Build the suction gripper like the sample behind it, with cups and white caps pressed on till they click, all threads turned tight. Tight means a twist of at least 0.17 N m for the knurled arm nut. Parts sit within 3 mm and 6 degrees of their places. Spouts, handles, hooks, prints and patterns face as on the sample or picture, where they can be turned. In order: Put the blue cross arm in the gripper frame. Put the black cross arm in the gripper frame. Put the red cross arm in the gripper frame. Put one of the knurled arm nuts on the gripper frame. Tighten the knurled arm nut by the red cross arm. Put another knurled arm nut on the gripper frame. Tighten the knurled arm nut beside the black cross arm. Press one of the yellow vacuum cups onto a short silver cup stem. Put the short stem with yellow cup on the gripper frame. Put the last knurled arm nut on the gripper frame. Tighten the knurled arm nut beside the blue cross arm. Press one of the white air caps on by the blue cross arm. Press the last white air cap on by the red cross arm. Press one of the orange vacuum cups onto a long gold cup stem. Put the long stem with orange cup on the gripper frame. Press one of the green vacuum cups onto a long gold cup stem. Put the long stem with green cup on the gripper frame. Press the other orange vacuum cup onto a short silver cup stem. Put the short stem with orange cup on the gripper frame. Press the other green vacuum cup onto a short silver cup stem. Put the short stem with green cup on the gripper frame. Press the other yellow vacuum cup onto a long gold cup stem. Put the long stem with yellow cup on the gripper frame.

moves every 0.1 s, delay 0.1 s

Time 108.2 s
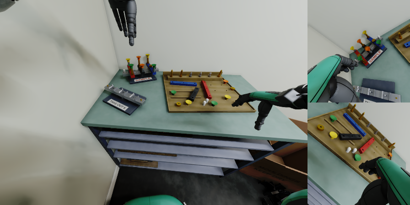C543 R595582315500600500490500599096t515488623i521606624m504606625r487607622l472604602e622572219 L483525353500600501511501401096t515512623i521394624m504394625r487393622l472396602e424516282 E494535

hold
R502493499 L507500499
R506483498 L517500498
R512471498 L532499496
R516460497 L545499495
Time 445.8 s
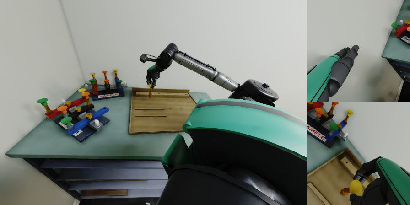C536 R501571382500600501460499592027t515525624i523567625m506567626r490543556l478542551e585542324 L416533248499600499582500443029t555396574i527357597m504346602r482355597l461380589e405520162 E445531

R453495472
R453495472
R453496473
R453496473
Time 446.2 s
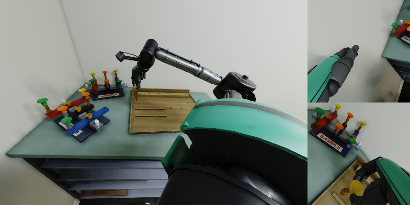C536 R481570371500600501460499592027t515525624i523567625m506567626r490543556l478542551e571541333 L416533248499600499582501443029t555396574i527357597m504346602r482355597l460379588e405520162 E445531

R453496473e458492519
R453496473e455489517
R454496473500500500500
R456499474
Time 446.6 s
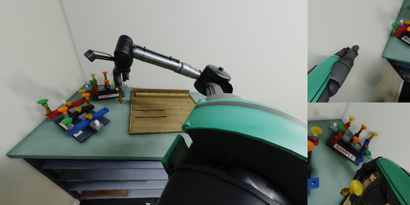C536 R461568359500600500460500592027t515525624i523567625m506567626r490543556l478542551e553537340 L416534248499600499582500443029t555396574i527357597m504346602r482355597l460379588e405521162 E445531

R463498479
R474501485
R488501492t502509499i500496499m499495498
R497500498500500500500
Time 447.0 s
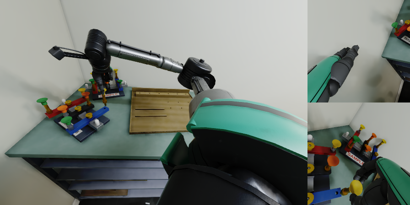C536 R447568351500600500460500592027t515525624i523567625m506567626r490543556l478542551e541535342 L417533247499600499582500443029t555396574i527357597m504346602r482355597l460379588e405520162 E445531

hold
Ll500501501
Ll500498497
hold
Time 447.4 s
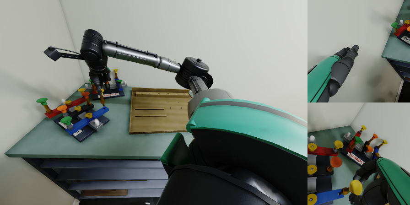C536 R447568351500600500460500592027t516525625i524567625m506567625r490543556l478542551e541535342 L417533247499600499582500443029t555396574i527357597m504346602r482355597l461380589e405520162 E445531

Rt500510497
hold
R501502500499500500500
R501504500498500500500
R501505501497500500500
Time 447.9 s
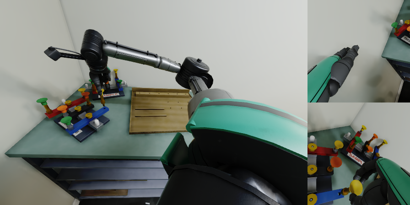C536 R447569351500600499460501592027t515525624i524567625m506567625r490543556l478542551e541536342 L417533247499600499582500443029t555396574i527357597m504346602r482355597l461379588e405520162 E445531

R500505501
R500505500499500500500
R500505499
R500506500
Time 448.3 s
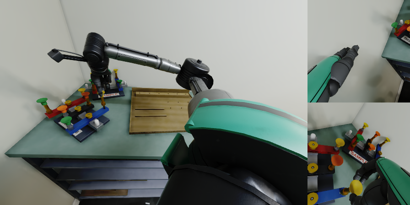C536 R447571351500600497460503592027t515525624i524567625m506567625r490543556l478542551e541537342 L417533247499600499582500443029t555396574i527357597m504346602r482355597l461379588e405520162 E445531

R500506500
R500499500
hold
R500498500t500508499i499495499
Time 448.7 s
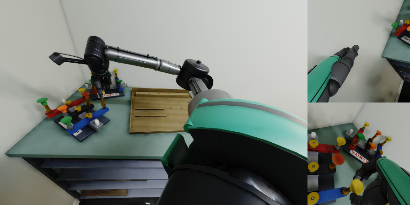C536 R447572352500600497460503592025t515526624i524567625m506566625r490543556l478542551e541537342 L417533247499600499582500443029t555396574i527357597m504346602r482355597l461379588e405520162 E445531

hold
hold
hold
hold
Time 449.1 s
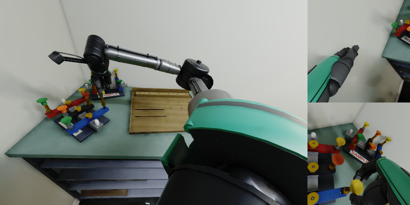C536 R447572351500600497460503592026t515526624i524566625m506566625r490543556l478542551e541537342 L417533247499600499582500443029t555396574i527357597m504346602r482355597l461379588e405520162 E445531

R500496500498500501500
R500494499 Ll500501501
Ll499498497
R500498499499500500500
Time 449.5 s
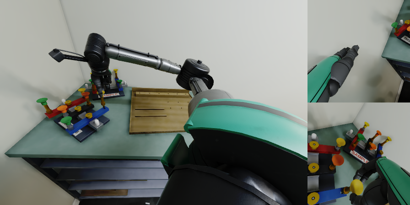C536 R447571351499600495460504592026t515526624i524566625m506566625r490543556l478542551e541537342 L417533247499600499582500443029t555396574i527357597m504346602r482355597l461380589e405520162 E445531

hold
hold
hold
hold
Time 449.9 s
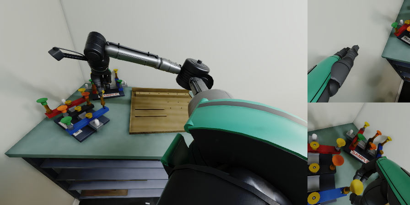C536 R447570351499600494460505592026t515526624i524566625m506566625r490543556l478542551e541537342 L417533247499600499582500443029t555396574i527357597m504346602r482355597l460379588e405520162 E445531

R501501500 Ll500498497
R501503501
R501504501
R501505500
R500505499
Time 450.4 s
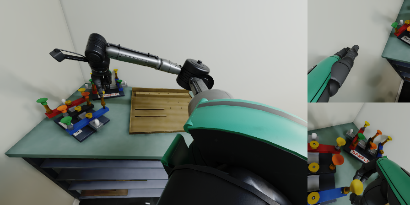C536 R447572351499600494460505592026t515526624i524566625m506566625r490543556l478542551e542537342 L417533247499600499582500443029t555396574i527357597m504346602r482355597l461380588e405520162 E445531

R500506499
R500505500
R500505500
R500505500
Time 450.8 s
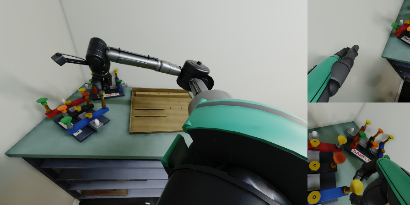C536 R447574351499600494460505592026t515526624i524566625m506566625r490543556l478542551e542538342 L417533247499600499582500443029t555396574i527357597m504346602r482355597l461380588e405520162 E445531

R501506500
R501505500
R500505500
R500504500
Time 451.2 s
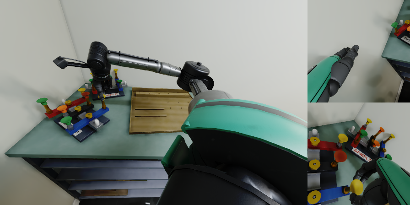C536 R447577351499600494460505592026t515526624i524566625m506566625r490543556l478542551e542539342 L417533247499600499582500443029t555396574i527357597m504346602r482355597l461380588e405520162 E445531

hold
hold
Rt499508498m501497499
Rt500504500i500498500m500499500
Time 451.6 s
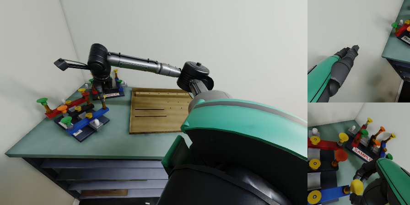C536 R447578351499600494460505592025t515526624i524566625m506566625r490543556l478542551e543539342 L417533247499600499582500443029t555396574i527357597m504346602r482355597l461379588e405520162 E445531

Rt501500500i500501500m499500500
Rt501499500m499501500
Rt500498500i500502500m500502500
Rt500498500i500502500m500503500
